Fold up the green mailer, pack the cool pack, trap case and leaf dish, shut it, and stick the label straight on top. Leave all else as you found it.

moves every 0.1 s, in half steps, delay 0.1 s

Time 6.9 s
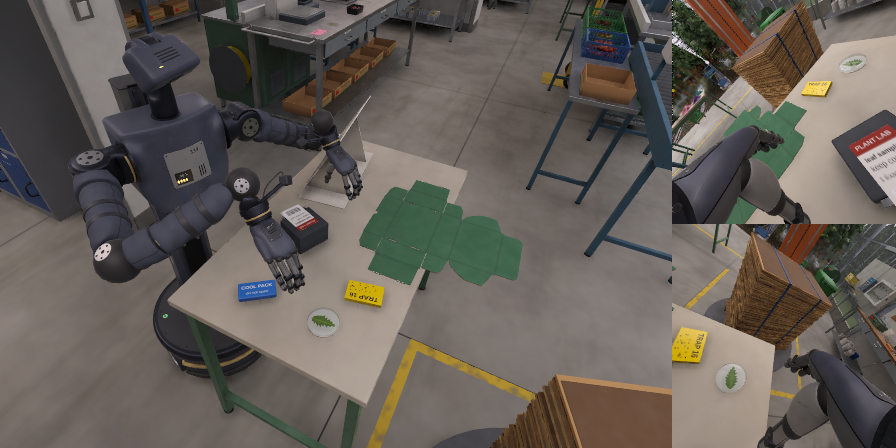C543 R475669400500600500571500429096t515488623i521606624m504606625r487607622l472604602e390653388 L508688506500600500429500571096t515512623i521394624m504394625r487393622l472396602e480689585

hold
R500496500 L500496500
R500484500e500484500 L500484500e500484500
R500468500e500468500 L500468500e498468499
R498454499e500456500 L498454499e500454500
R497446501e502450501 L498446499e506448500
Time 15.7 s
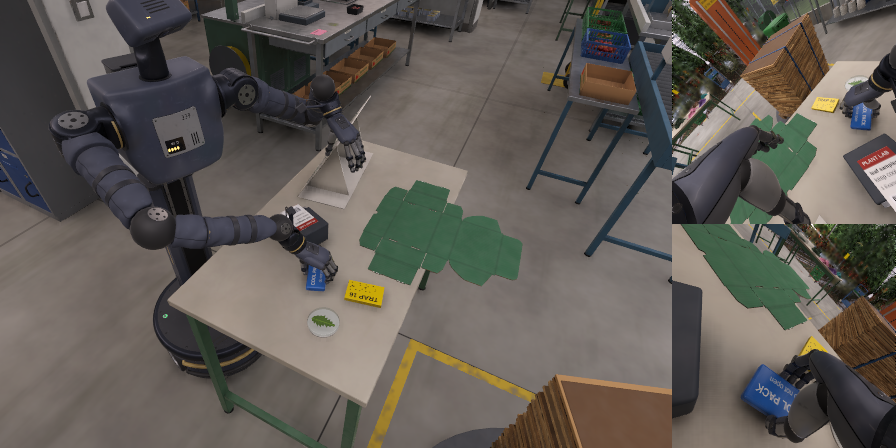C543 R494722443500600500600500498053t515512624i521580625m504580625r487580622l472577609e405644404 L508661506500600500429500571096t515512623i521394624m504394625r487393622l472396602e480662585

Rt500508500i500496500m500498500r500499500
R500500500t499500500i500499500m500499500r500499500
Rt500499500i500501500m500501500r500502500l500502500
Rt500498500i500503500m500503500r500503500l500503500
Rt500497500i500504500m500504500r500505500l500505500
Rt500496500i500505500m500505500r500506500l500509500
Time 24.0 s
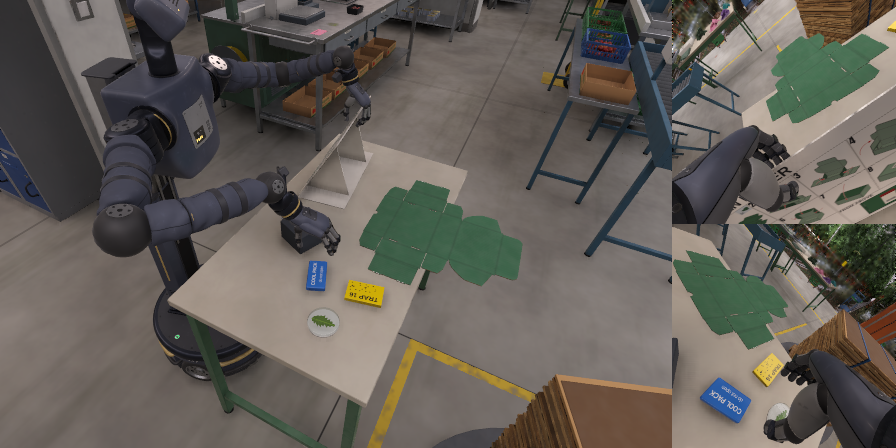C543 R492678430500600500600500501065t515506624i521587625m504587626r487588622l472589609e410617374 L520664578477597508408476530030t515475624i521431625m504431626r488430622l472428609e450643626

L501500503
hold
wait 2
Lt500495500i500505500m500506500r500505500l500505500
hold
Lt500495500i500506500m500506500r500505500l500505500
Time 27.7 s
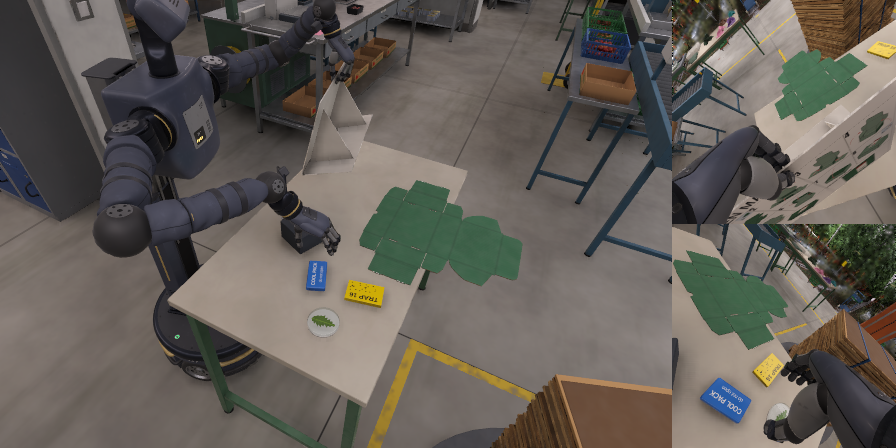C543 R492678430500600500600500501065t515506624i521587625m504587626r487588622l472589609e410617374 L503628584477597508408476530000t515462624i521448626m504449625r487450621l473446609e447625632

hold
Lt501479491m501504498r501501500l500501500
hold
hold
B500500498
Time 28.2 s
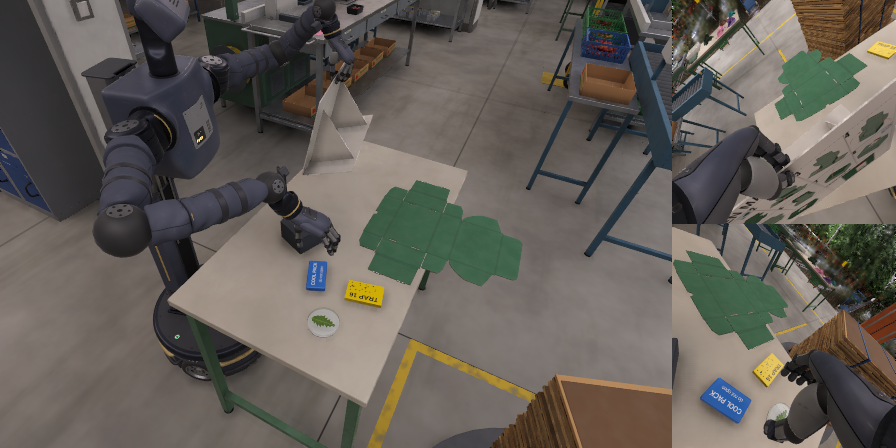C543 R492678430500600500600500501065t515506624i521587625m504587626r487588622l472589609e410617374 L503628584477597508408476530000t515461624i521448626m504449625r488450622l472447609e447625632

B499500492
B498500484
L499498497 B497500474
R497500497 L499498496 B497500466
B496500458
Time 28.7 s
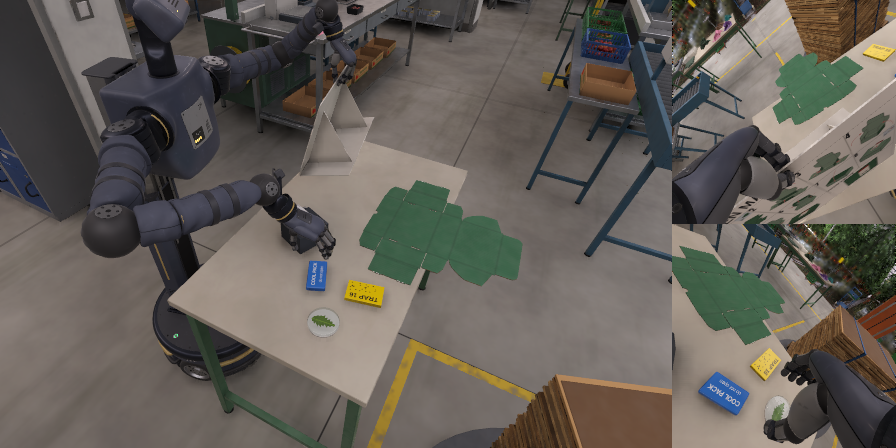C543 R488678426500600500600500497065t515506624i521587625m504587626r487588622l472589609e403617373 L505628579477597509409476534000t515461624i521448626m504449625r488450622l472447609e451625629

R499500497 L499496496 B495500451
B494500444
R496498499 B494500438
B494500432
L499498497 B493501427
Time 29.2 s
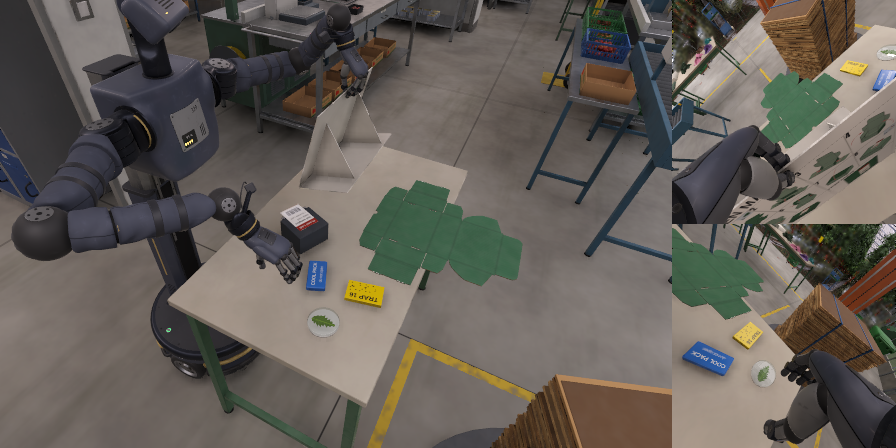C543 R467678406500600500598500478065t515506624i521587625m504587626r487588622l472589609e374617371 L513628554479597513417476551000t515461624i521448626m504449625r488450622l472447609e470625612

B492501423
R498500499 L499498497500502500500 B492501421
B492501419
B491501417
B491501416
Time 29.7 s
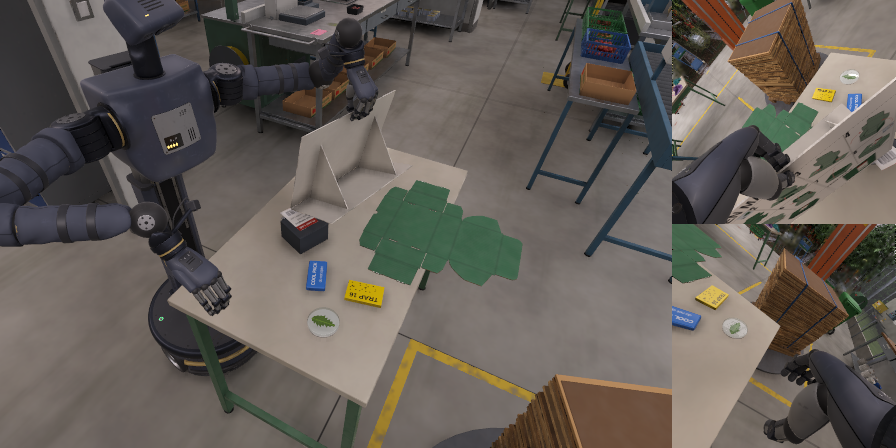C543 R430678385500600500587500451065t515506624i521587625m504587626r487588622l472589609e330617378 L516628513484597518436476573000t515461624i521448626m504449625r488450622l472447609e491625582

B492501416
B492501418
B492501420
B492501424
B493501428
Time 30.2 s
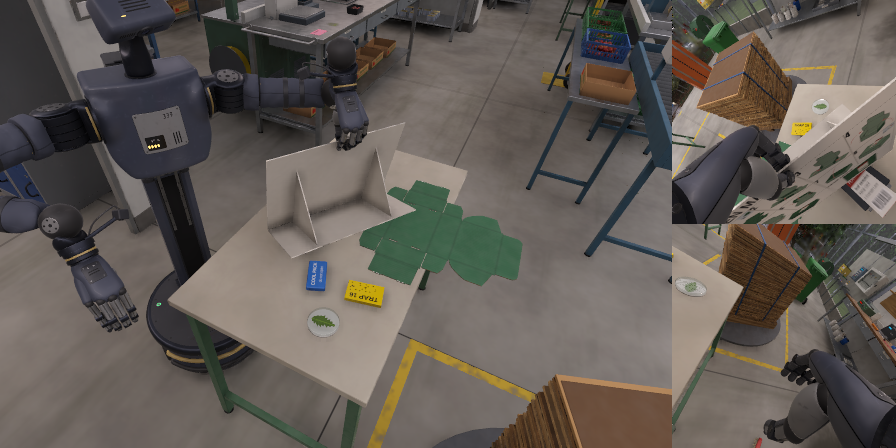C543 R384678375500600500568500427065t515506624i521587625m504587626r487588622l472589609e287617399 L505628471490597522461476589000t515461624i521448626m504449625r488450622l472447609e503625544

Lt500479491l500501500 B493501433
B494501438
L501498503 B495501444
B495501451
R502500501 B496500459
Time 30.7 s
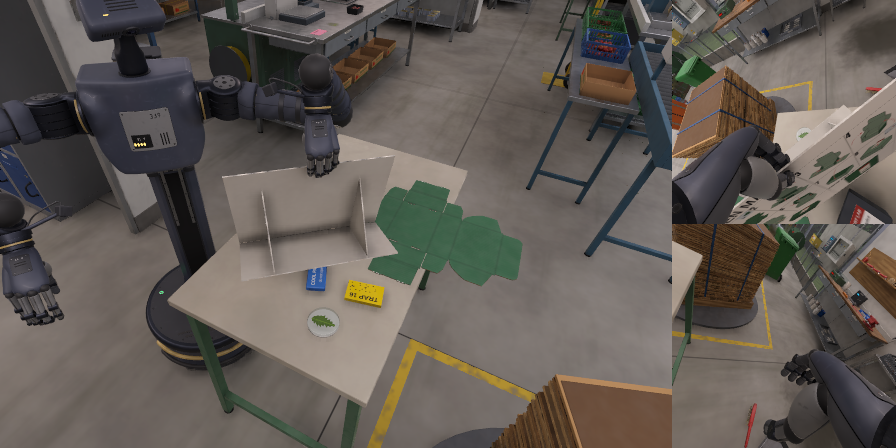C543 R348678378500600500548500413065t515506624i521587625m504587626r487588622l472589609e259617425 L488628442496597524484476596000t515461624i521448626m504449625r488450622l472448609e504625513

B497500467
L501498503500498500500 B498500475
R503500499 B498500483
L501498503 B499500492
R502498501
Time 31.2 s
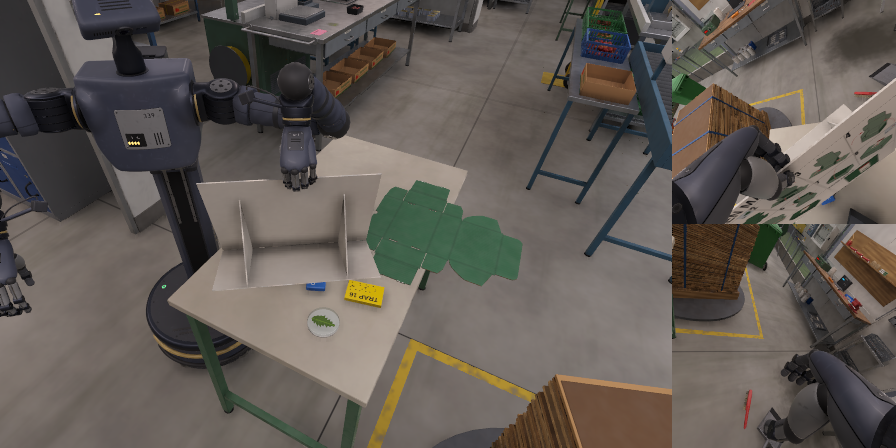C543 R331678382500600500538500408065t515506624i521587625m504587626r487588622l472589609e249617439 L478628429499597524494476597000t515461624i521448626m504449625r488450622l472448609e502625499

hold
hold
hold
hold
L460498501500514500500e501486498
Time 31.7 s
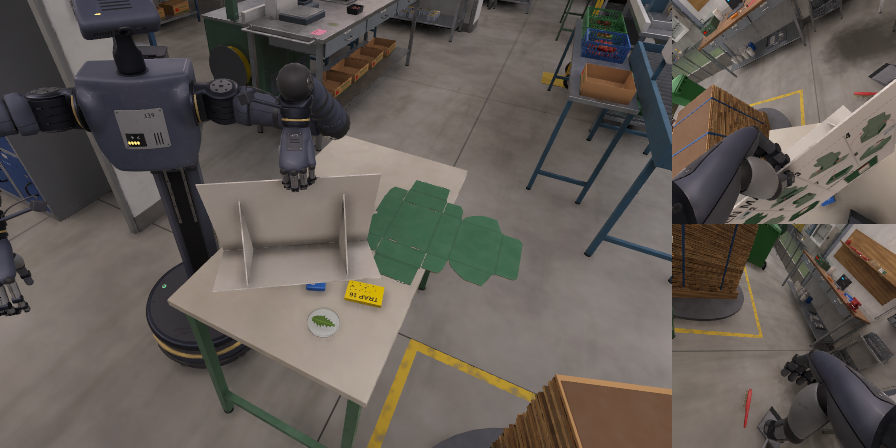C543 R331678382500600500538500407065t515506624i521587625m504587626r487588622l472589609e249617439 L478628429499597524494476597000t515461624i521448626m504449625r488450622l472448609e502625498

L422498501500526500500e500474487
L401496500500534500500e493484470
L392496500500536500500e488494454
Re500500500 L391498499500538500500e486484453
L392500500500538500500e483484450
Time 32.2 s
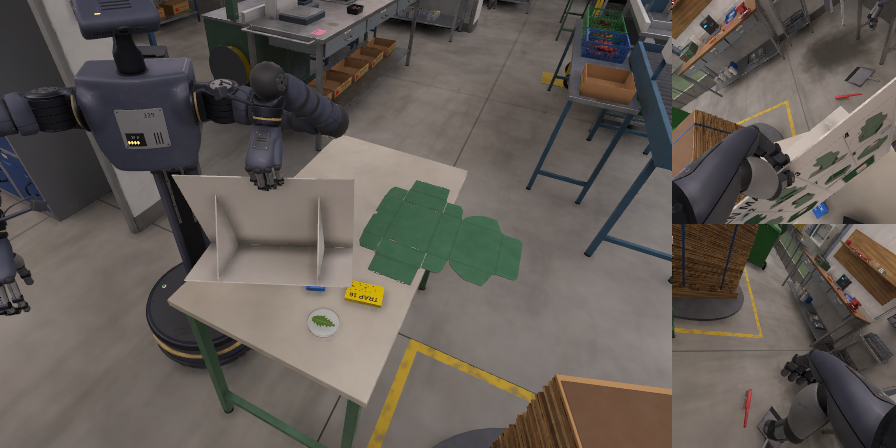C543 R331678382500600500538500407065t515506624i521587625m504587626r487588622l472589609e249617439 L459628429505597524516476596000t515461624i521448626m504449625r488450622l472448609e500622493

L396502501499536502500e476488441
L401510500499534502500
L420532500502526501500
L445554500502518501500
L472570501499510502500
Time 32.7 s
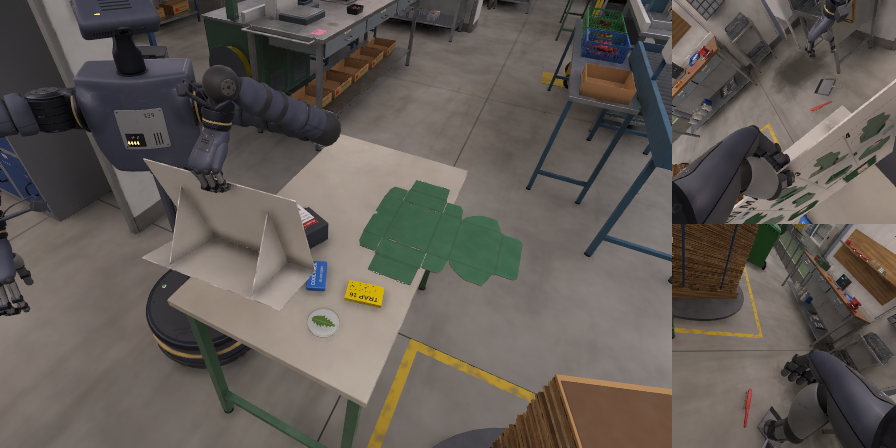C543 R331678382500600500538500407065t515506624i521587625m504587626r487588622l472589609e249618439 L433631429512597521545476586000t515461624i521448626m504449625r488450622l472448609e494620479

L491574501
L501570503500500500500
L502564501
L497552497
L494542492
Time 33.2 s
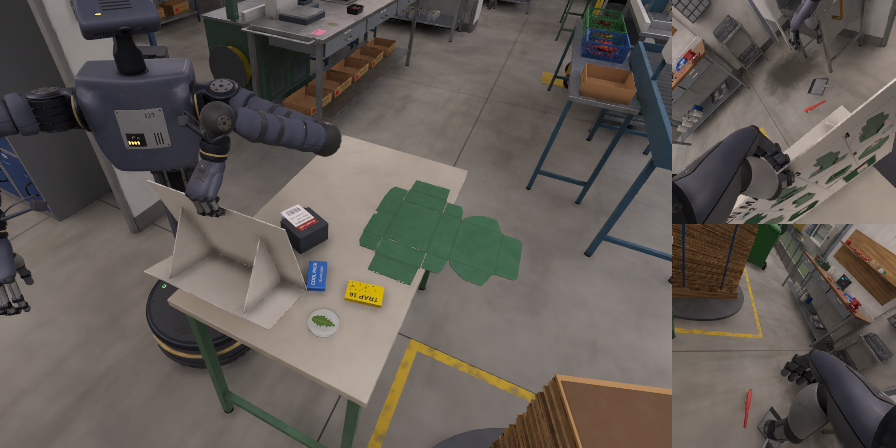C543 R331678382500600500538500407065t515506624i521587625m504587626r487588622l472589609e249618439 L430650430512597521549476584000t515461624i521448626m504449625r488450622l472448609e496629482

L487528481
L481518468
L477514461
L477516461
L478518465
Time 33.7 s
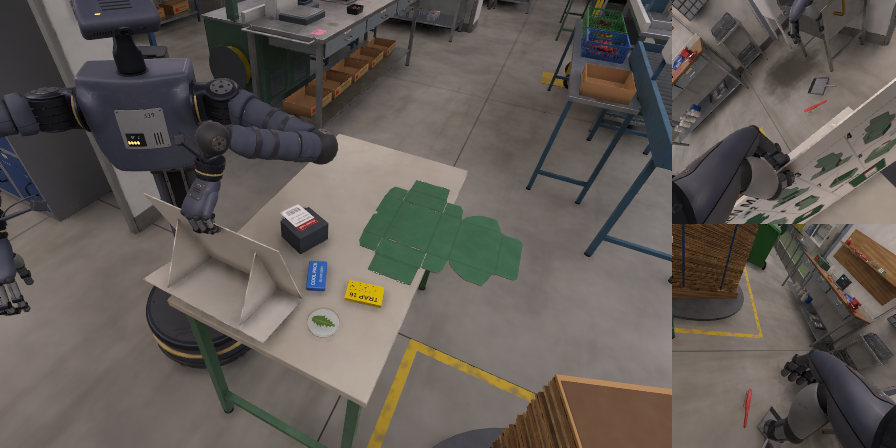C543 R331678382500600500538500407065t515506624i521587625m504587626r487588622l472589609e249618439 L426658423512597521549476584000t515461624i521448626m504449625r488449622l472448609e493633477

L481518470
L482518471
L484516471t500480491m500504498r500503498l501502499
L489510482
hold
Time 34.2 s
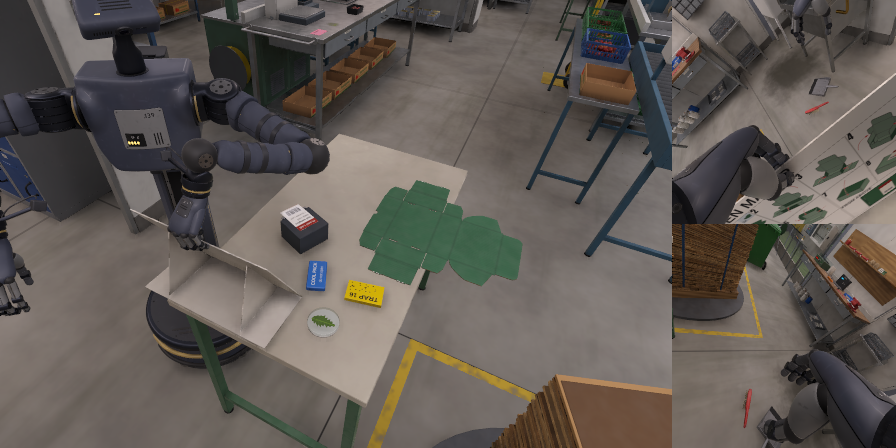C543 R331678382500600500538500407065t515506624i521587625m504587626r487588622l472589609e249618439 L421663415512597521549475584000t515461624i521448626m504448625r488449622l472447610e488636470

hold
hold
hold
Lt500485494i499509496m500503498r501502499l501501500
Lt500495499i500503499m500501500r500501500l500501500
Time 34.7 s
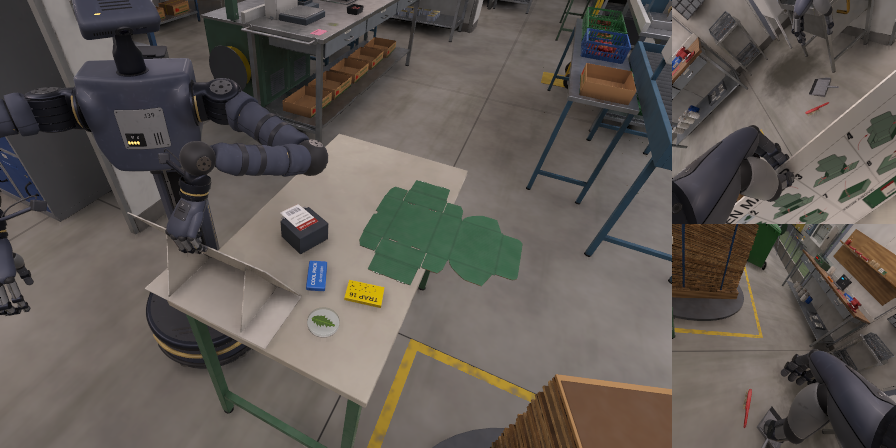C543 R331678382500600500538500407065t515506624i521587625m504587626r487588622l472589609e249618439 L420663414512597521549475584000t515461624i521448626m504449625r487449622l472447609e487636469

L499500502t500501500i500499500m500499500r500499500l500499500
Lt500502500i500498500m500498500r500498500l500498500
Lt500503500i500497500m500497500r500496500l500497500
Lt500504500i500496500m500496500r500495500l500495500
Lt500511500i500483500m500487500r500485500l500489500
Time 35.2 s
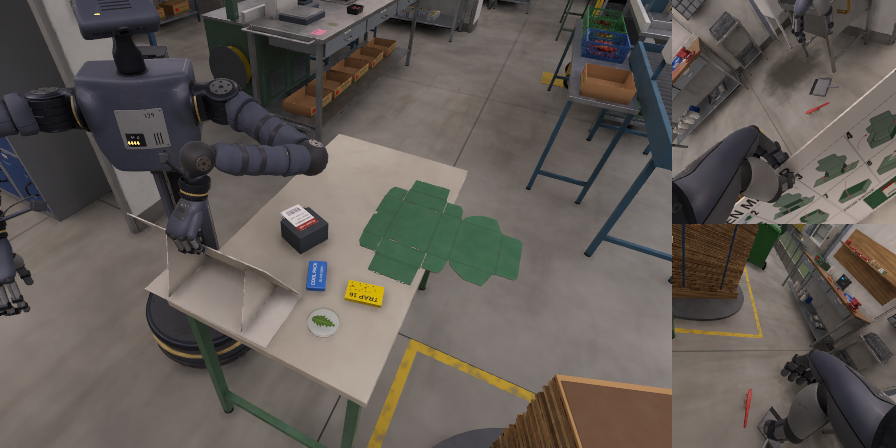C543 R331678382500600500538500407065t515506624i521587625m504587626r487588622l472589609e249618439 L420664414512597521549476584003t515464624i521445626m504446625r487447622l472445610e487636469

Lt500516500i500481499m500486500r500482500l500484500
Lt500512500i500486499m500485500
Lr500493500l501490500
Li500499500
hold
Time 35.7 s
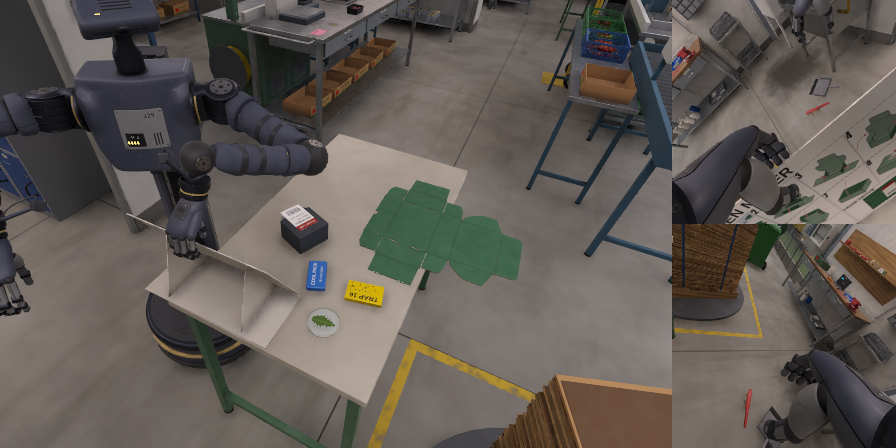C543 R331678382500600500538500407065t515506624i521587625m504587626r487588622l472589609e249618439 L420663414512597521549476584037t515479624i521426625m504428625r487427622l472428610e487636469

hold
hold
L492474487
L486448474e480468466
L481436468
L482442471
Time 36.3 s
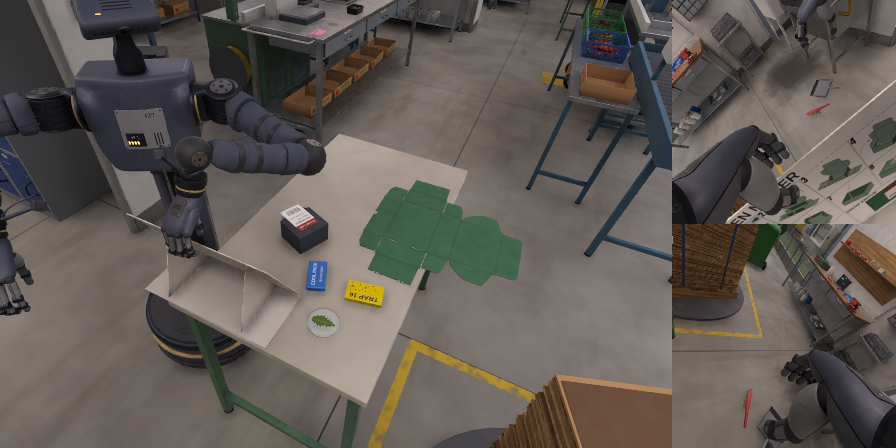C543 R331678382500600500538500407065t515506624i521587625m504587626r487588622l472589609e249618439 L419658411512597521549476584039t515480624i521426625m504427625r487427622l473425610e485633466

L487462481
hold
hold
hold
hold
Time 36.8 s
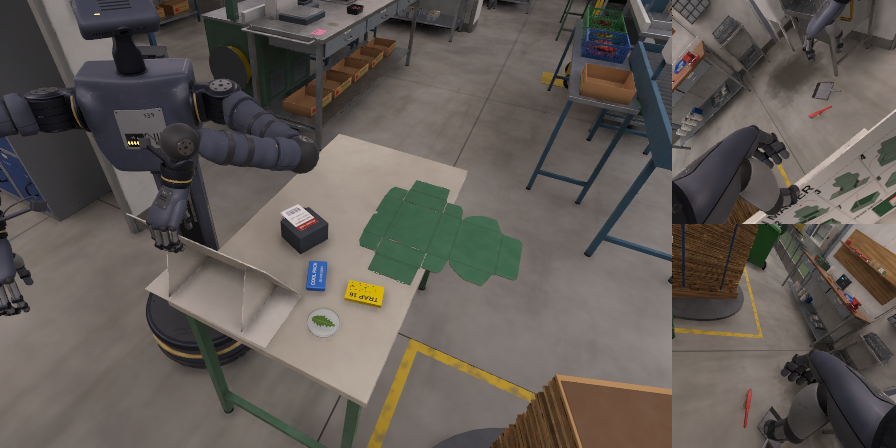C543 R331678382500600500538500407065t515506624i521587625m504587626r487588622l472589609e249618439 L416650407512597521549475584039t515480624i521426625m504427625r487427622l473425610e481629461

hold
B500500498
B500500491
B500500481
R497500501 B500500470
L496498499 B500500460
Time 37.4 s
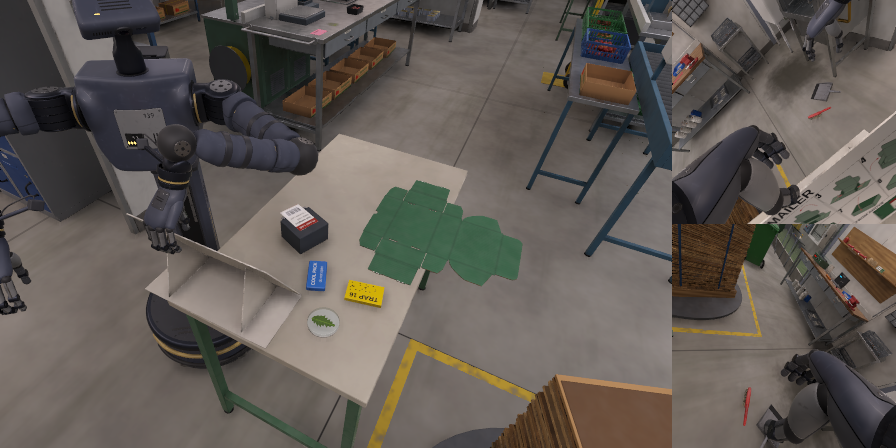C543 R328678383500600500535500406065t515506624i521587625m504587626r487588622l472589609e246618442 L414650406513597521551476582039t515480624i521426625m504427625r487427622l473425610e480629458

R496500501 B500500451
L496498501 B500500443
L497500501 B500500437
B500500431
R497500501 B500500426
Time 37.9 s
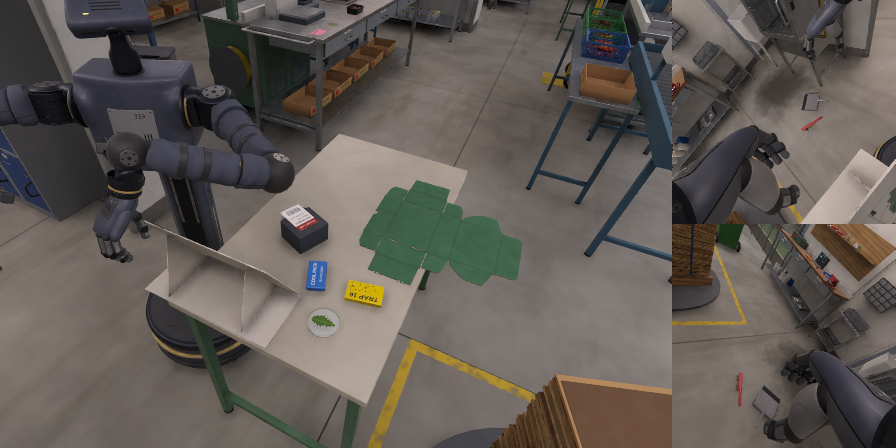C543 R299678394500600500515500401065t515506624i521587625m504587626r487588622l472589609e231618472 L387650397517597517567476570039t515480624i521426625m504427625r487427622l473425610e461629432

B500500422
B500500419
B500500418
B500500418
B500500420
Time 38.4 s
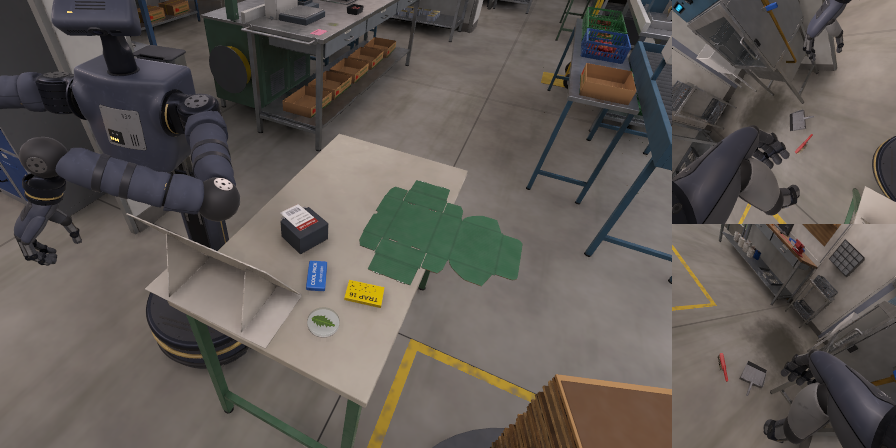C543 R267678415500600500488500401065t515506624i521587625m504587626r487588622l472589609e222618505 L354650395521597512583475550039t515480624i521426625m504427625r487427622l473425610e437629411

B500500423
B500500427
B500500431
B500500438
B500500445
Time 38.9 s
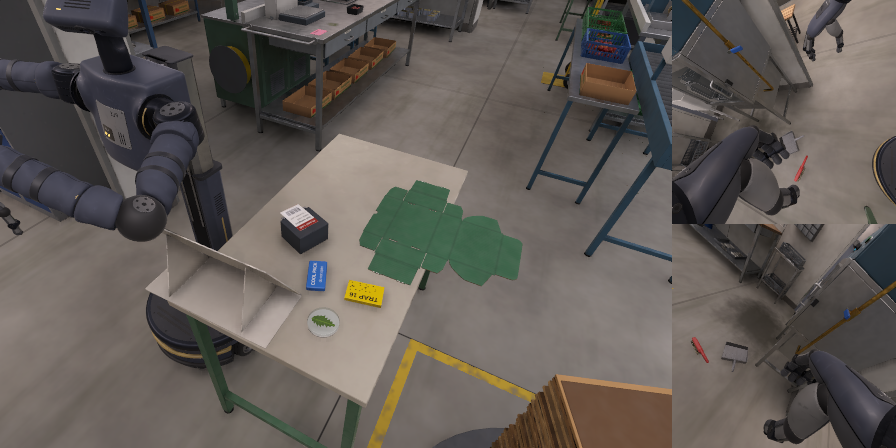C543 R241678446500600500461500408065t515506624i521587625m504587626r487588622l472589609e223618545 L319650403524597506594475524039t515480624i521426625m504427625r487427622l473425610e403629394

R503498499 B500500454
B500500463
L503500499 B500500473
R501500496 B500500482
L503500497
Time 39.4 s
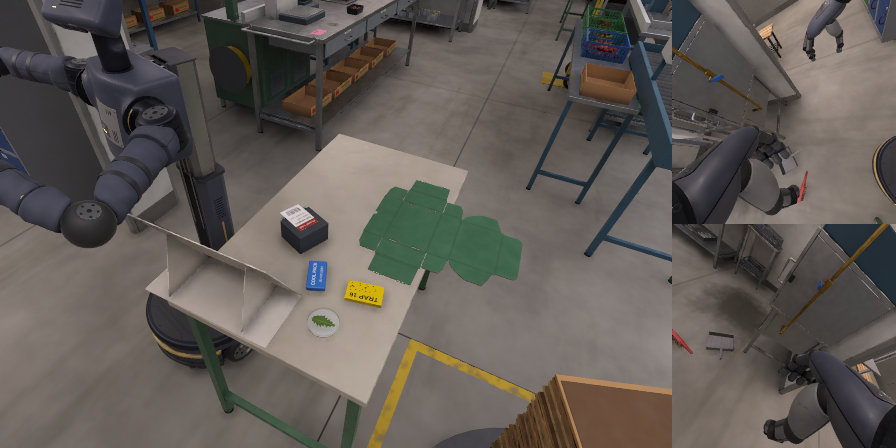C543 R230678467500600500447500415065t515506624i521587625m504587626r487588622l472589609e229618567 L300650412524597502597475509039t515480624i521426625m504427625r487427622l473425610e382629390

B496500499
R503500499 L503500499 B488500501
B478500500
B469500500
B460500500
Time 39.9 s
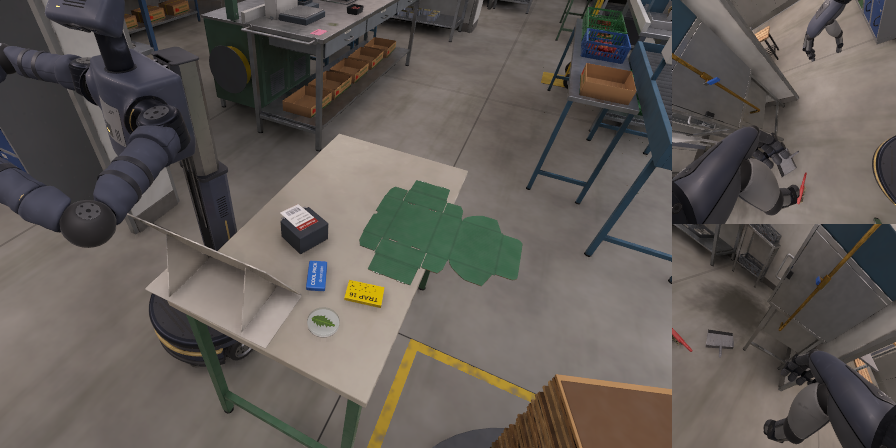C543 R233679471500600500446500416065t515506624i521587625m504587626r487588622l472589609e232618571 L301651415525597502597475507039t515480624i521426625m504427625r487427622l473425610e383629393

B452500500
B445500500
B440500500
B435500500
B432500500
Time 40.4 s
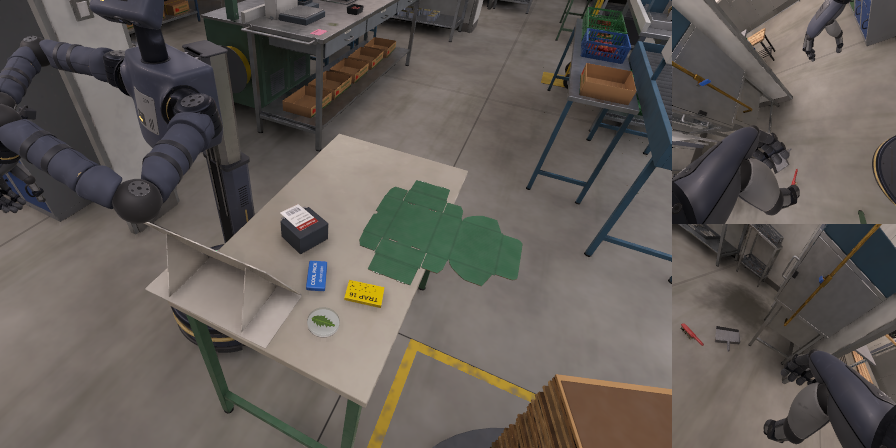C543 R251678491500600500445500416065t515506624i521587625m504587626r487588622l472589609e250618591 L320650435524597502597475507039t515480624i521426625m504427625r487427622l473425610e401629412

B430500500
B430500500
B430500500
B433500500
B436500500
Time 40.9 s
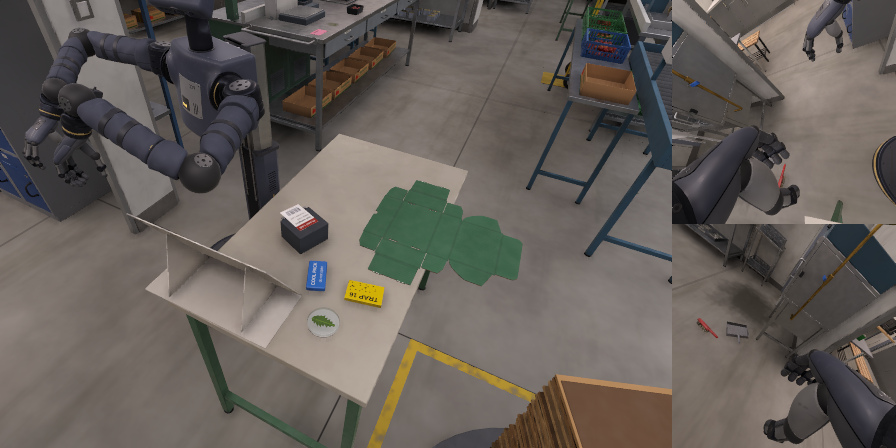C543 R276678518500600500445500416065t515506624i521587625m504587626r487588622l472589609e276618618 L345650462524597502597476508039t515480624i521426625m504427625r487427622l473425610e427629439

B441500500
B447500500
B455500500
B462500500
B471500500
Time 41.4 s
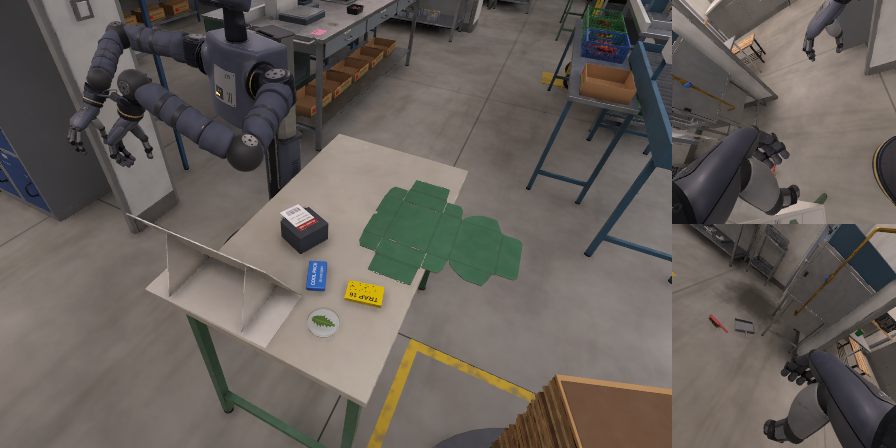C543 R297678541500600500445500416065t515506624i521587625m504587626r487588622l472589609e296618640 L366650485524597501597476508039t515480624i521426625m504427625r487427622l473425610e447629461

B480500500
B490500500
hold
hold
hold
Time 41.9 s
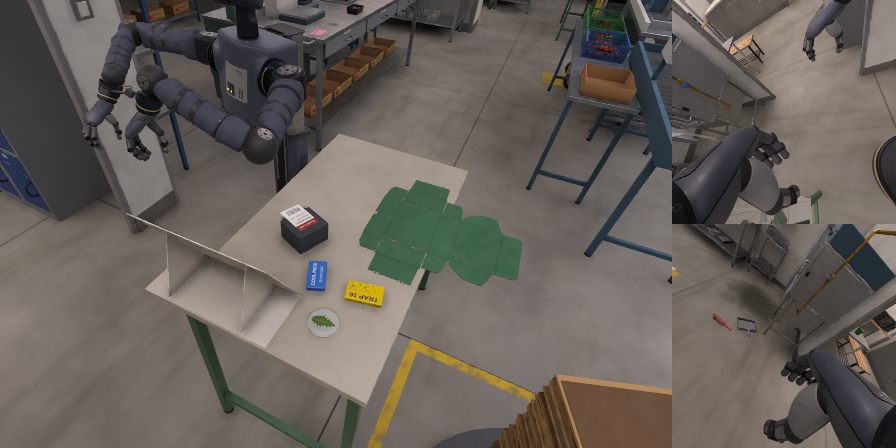C543 R303678547500600500445500416065t515506624i521587625m504587626r487588622l472589609e303618647 L372650491524597502597476508039t515480624i521426625m504427625r487427622l473425610e454629468

hold
hold
hold
hold
hold
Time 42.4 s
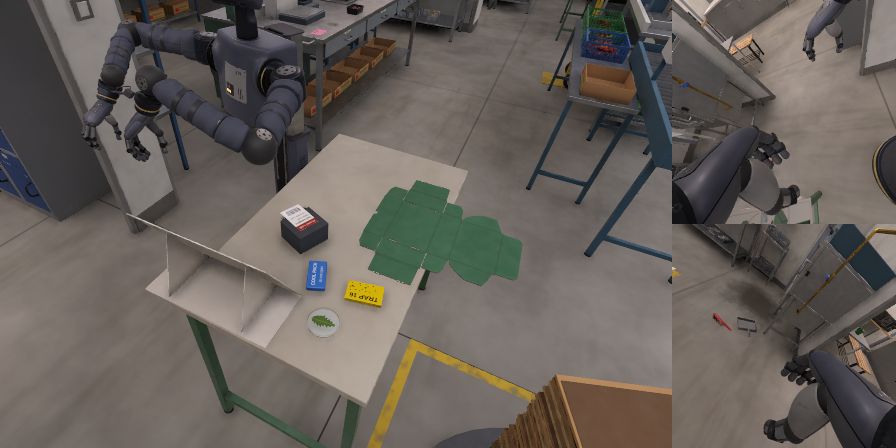C543 R303678547500600500445500416065t515506624i521587625m504587626r487588622l472589609e303618647 L372650491524597502597476508039t515480624i521426625m504427625r487427622l473425610e454629468

B500500502
B500500506
B500500512
B500500519
B500500526
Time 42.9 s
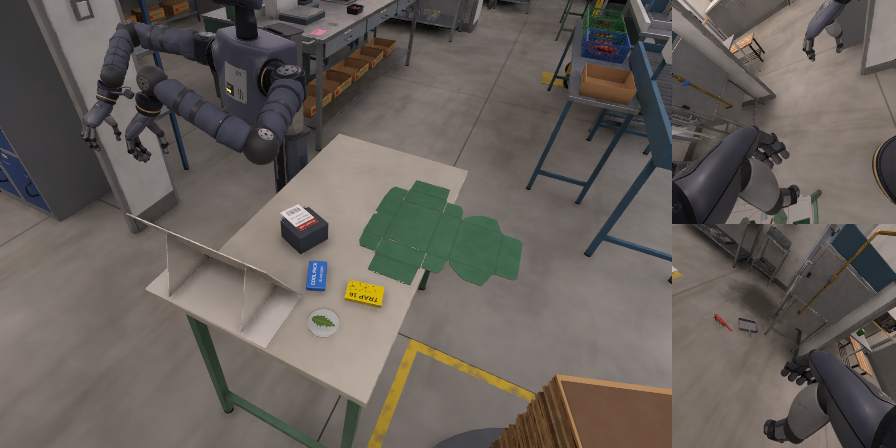C543 R304678545500600500447500415065t515506624i521587625m504587626r487588622l472589609e302618645 L374650490524597502597476509039t515480624i521426625m504427625r487427622l473425610e456629468

L503500499 B500500531
R503500499 L503500499 B500500536
B500500542
B500500548
R501500498 L503500499 B500500553
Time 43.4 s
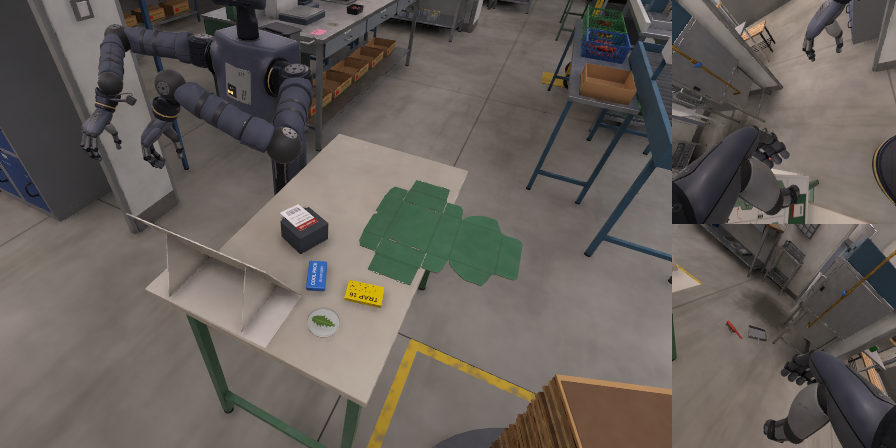C543 R312678529500600500457500410065t515506624i521587625m504587626r487588622l472589609e298618628 L388650483524597505595476521039t515480624i521426625m504427625r487427622l473425610e472629472

B500500557
R503498499 B500500562
B500500566
B500500570
B500500573
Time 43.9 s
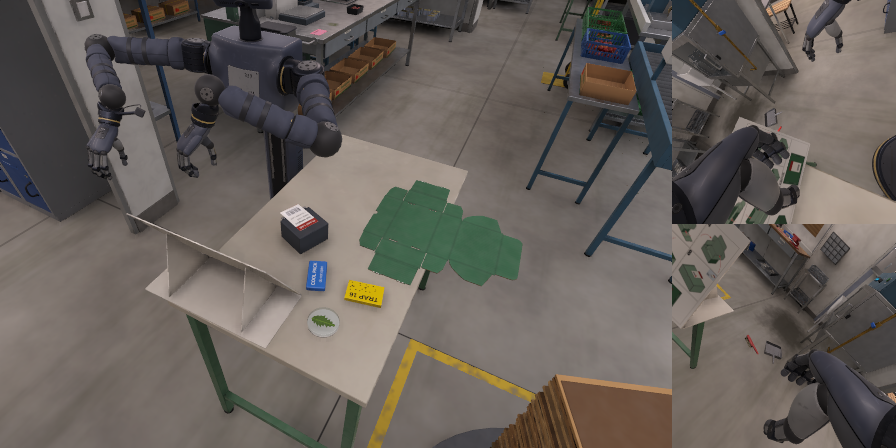C543 R331678504500600500478500402065t515506624i521587625m504587626r487588622l472589609e295618597 L415650476522597510588476541039t515480624i521426625m504427625r487427622l473425610e499629483

B500500577
L502500501 B500500580
B500500582
R502500501 B500500584
B500500585
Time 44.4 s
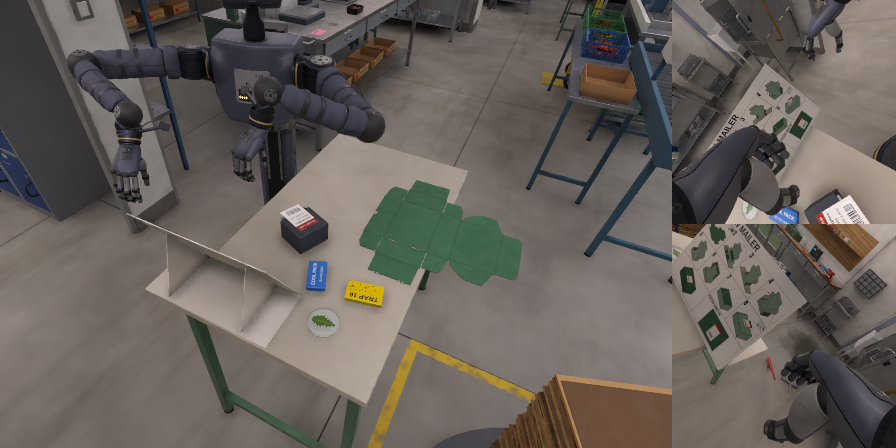C543 R363678478500600500507500400065t515506624i521587625m504587626r487588622l472589609e302618557 L452650475518597516573476564039t515480624i521426625m504427625r487427622l473425610e530629506

B500500586
B500500587
B500500587
B500500587
B500500586
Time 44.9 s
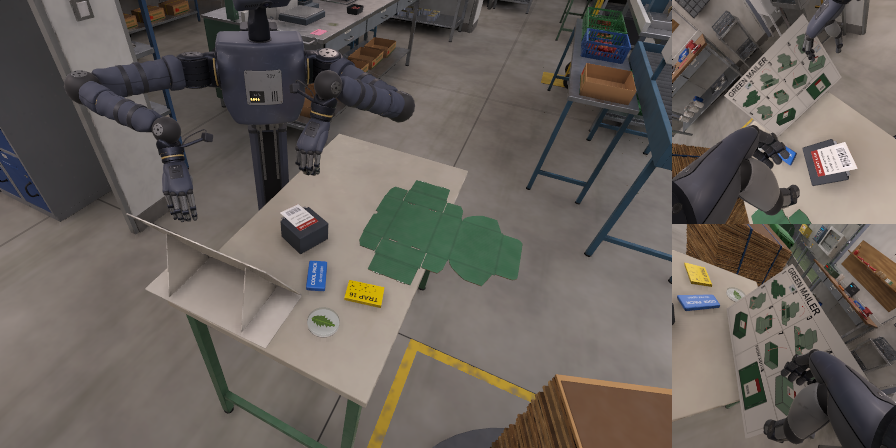C543 R405678461500600500538500408065t515506624i521587625m504587626r487588622l472589609e323618517 L491650486512597521549476584039t515480624i521426625m504427625r487427622l473425610e555629541

B500500585
B500500583
B500500581
B500500579
B500500576
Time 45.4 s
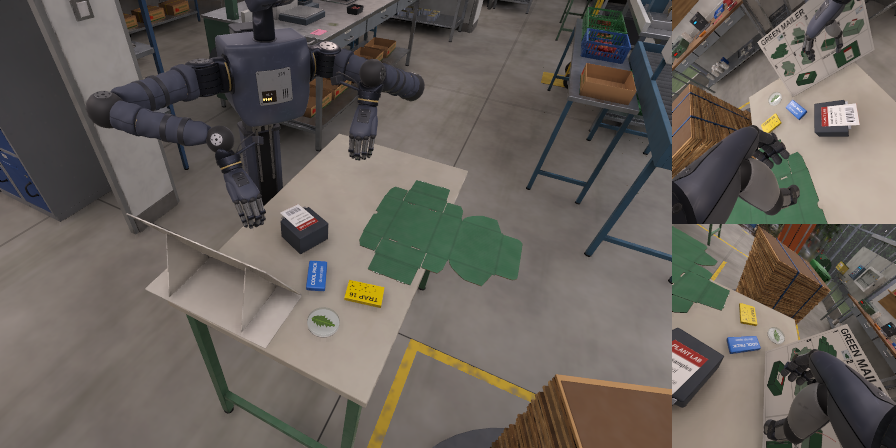C543 R454678459500600500567500426065t515506624i521587625m504587626r487588622l472589609e361618481 L526650512504597524518476595039t515480624i521426625m504427625r487427622l473425610e569629588

B500500572
B500500568
B500500564
R498500499 B500500560
B500500555
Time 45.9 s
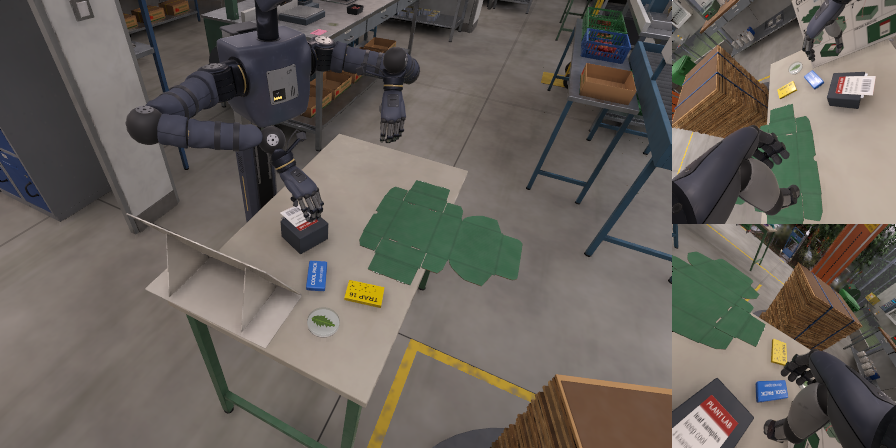C543 R487678467500600500583500444065t515506624i521587625m504587626r487588622l472589609e387618469 L544650535499597524495476597039t515480624i521426625m504427625r487427622l473425610e569629616

B500500550
B500500544
L499498497 B500500539
R498500499 B500500534
B500500528
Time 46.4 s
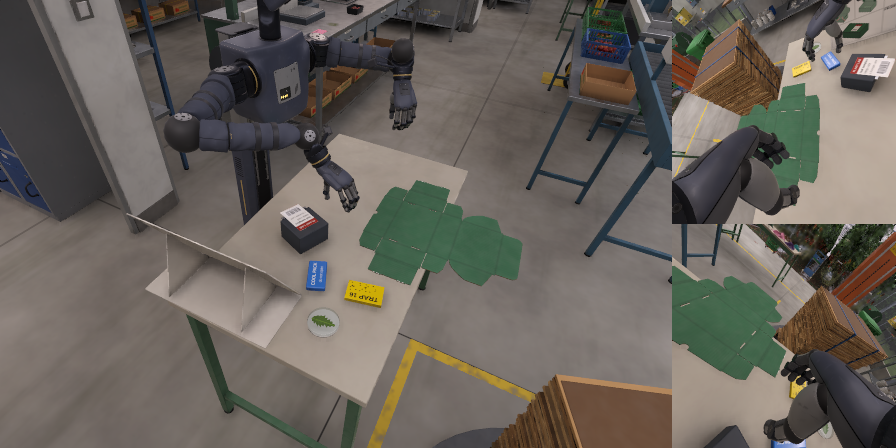C543 R511678480500600500592500460065t515506624i521587625m504587626r487588622l472589609e415618462 L555650557494597524476476594039t515480624i521426625m504427625r487427622l473425610e563629643

R498498499 L498500499 B500500522
B500500515
R499500497 B500500509
L499500497
R498500499
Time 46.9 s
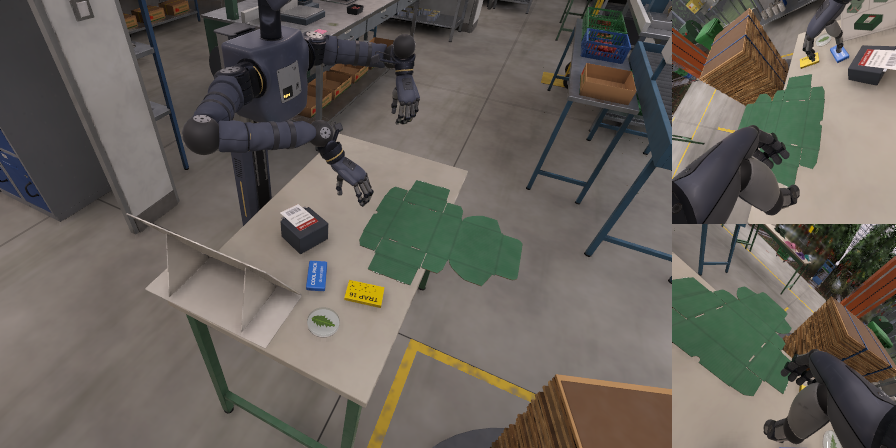C543 R519678484500600500594500466065t515506624i521587625m504587626r487588622l472589609e422618461 L557650564493597523470476592039t515480624i521426625m504427625r487427622l473425610e561629649

hold
hold
R503504499t500501500i500499500m500499500 L504502499498498499500t500501500i500499500m500499500r500498500l499498499
R519526487497496490500t500509500i500491500m500491500r500491500l500491500 L529518491493494496500
R537554477494492479500t500512500i500488500m500488500r500489500l500489500 L554536483488488492500
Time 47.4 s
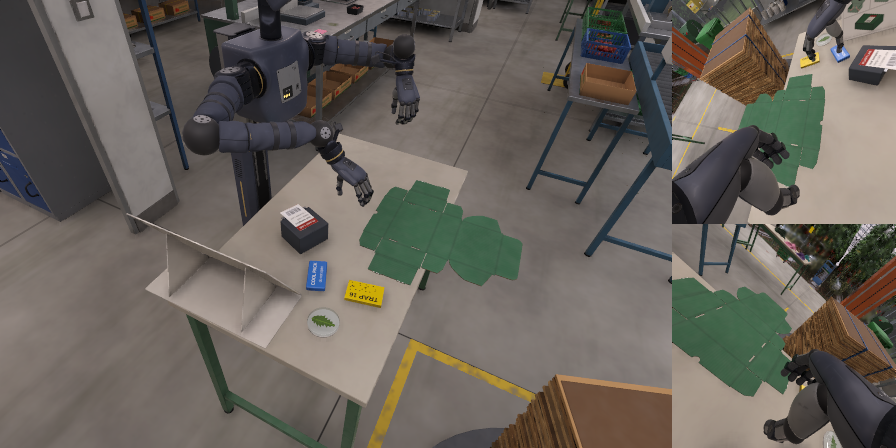C543 R519679484501600500594499467064t515507624i521586625m504586626r487587622l472589609e422619461 L558650564493597522469477592039t515480624i521426625m504426625r487426622l473424609e561630649

R551572469494488473500t500506500i500494500m500494500r500493500l500494499 L572550476483484488500
R555576464493488470500t501511498i500495499m500497499r500494500l500496500 L579554474481482487500
R555576464491488470500t500501500i500498500m500498500l500498500 L579554474479480487500
R554576465491488470500t500502500i500497500m500498500 L579552474480480485500
R551574469493488470500t501516497i500490499m500493499 L579554474480480485500
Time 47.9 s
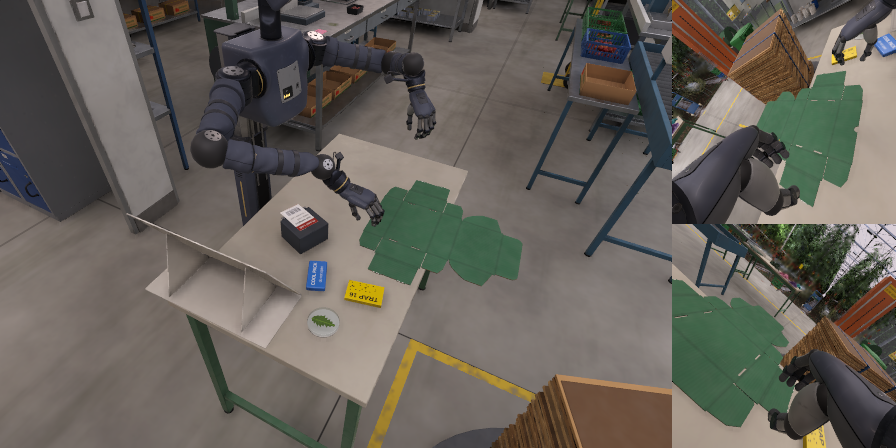C543 R534698475525597495594474477041t516519624i521575625m504576625r487575622l472577609e426632461 L578664556501600506454495588040t515481624i521425625m504426625r487425622l472423609e559639652

R544566470494490473500t500501500i500499500m500499500 L579554472479480487500
R525542481495494484500i500502500 L579554472479480487500
L579554472480482485500e492532487
R503498499 L577554473480482485500e491532482
L577554473480480485500e489536475
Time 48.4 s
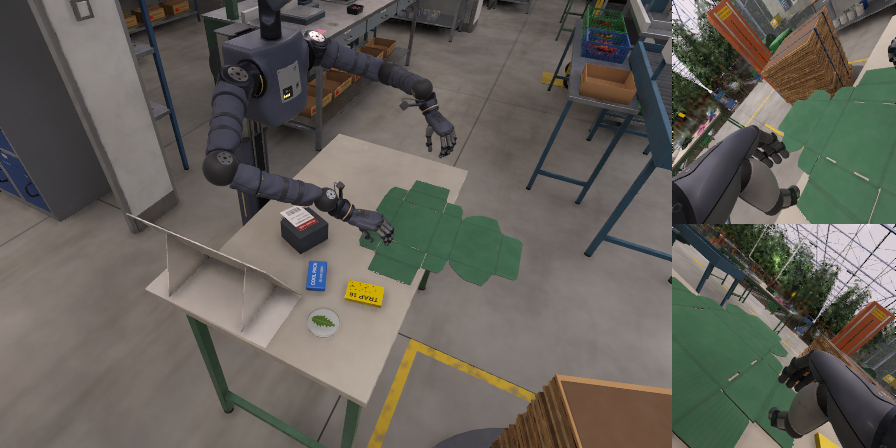C543 R541709470540592493590460484038t515521624i521573625m504574625r487575622l472577609e428643463 L597677549512599491441515579040t515481624i521425625m504426625r487425622l472423609e557646650

R500500500t500499500 L577558473479480487500
L572564474481482487500
L561574476485484489500
L549582481487488489500
L539586486488490492500
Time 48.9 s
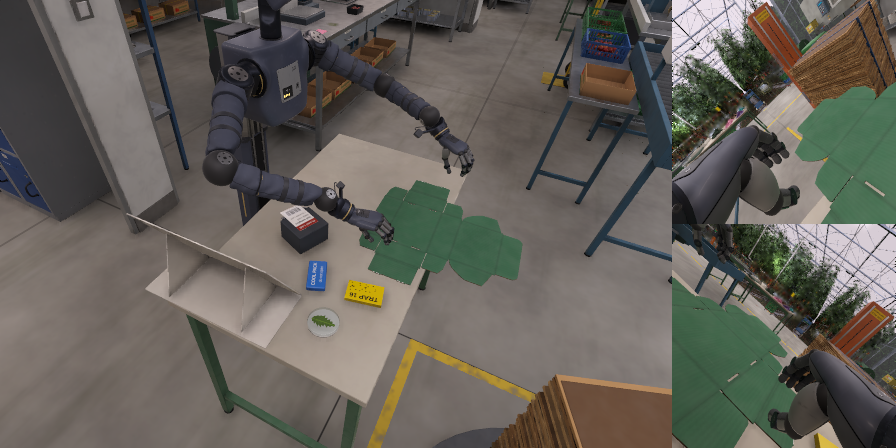C543 R542709470540591493590459484039t515520624i521574625m504574625r487575622l472577609e428643464 L617693542525594478432533565040t515481624i521425625m504426625r487425622l472423609e553657641

L531580489492492493500
L517550493
hold
L500498500498498499500
hold
